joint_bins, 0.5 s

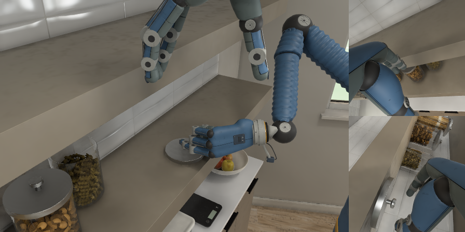R joints 130 28 43 133 16 80 -128, 714 -197 78, 78 -57 -26, 60 80 8, 48, tips 27 24 198, 27 125 200, 11 70 119, -19 65 107. L joints 149 23 74 60 110 94 -145, 663 204 511, 0 0 -100, -100 0 0, 154, tips 26 17 196, 37 -167 198, 7 -168 200, -22 -169 194. Torso joints 638. Camera 644 711 699, 14 -86 -50, -99 -16 0

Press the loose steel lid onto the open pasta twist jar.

121 127 123 118 119 122 131 64 128 133 128 128 124 128 128 128 128 128 128 128 128 128 128 128 128 128 128 255 128 128 128 128 128 128 128 128 128 128 128 128 128
